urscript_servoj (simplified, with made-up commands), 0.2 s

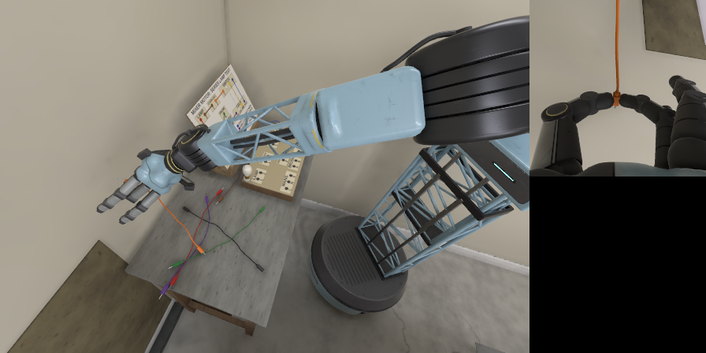R joints -22 74 -47 80 -35 -21 -4, 1048 -133 1168, 77 -23 -59, 32 94 6, 7, tips 0 -18 158, 30 94 177, 0 12 161, -30 94 176. Torso joints 843. Base. Camera 820 333 1732, -20 -58 -79, -96 26 6
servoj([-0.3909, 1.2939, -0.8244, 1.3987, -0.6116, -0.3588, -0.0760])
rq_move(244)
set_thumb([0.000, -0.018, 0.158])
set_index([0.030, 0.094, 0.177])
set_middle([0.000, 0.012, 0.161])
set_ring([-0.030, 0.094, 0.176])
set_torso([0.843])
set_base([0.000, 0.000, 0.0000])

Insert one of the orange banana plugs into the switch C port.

servoj([-0.3513, 1.1700, -0.7306, 1.4194, -0.7750, -0.2711, -0.0333])
rq_move(255)
set_thumb([0.000, -0.013, 0.156])
set_index([0.030, 0.094, 0.176])
set_middle([0.000, 0.004, 0.157])
set_ring([-0.030, 0.094, 0.177])
set_base([0.000, 0.000, 0.0001])
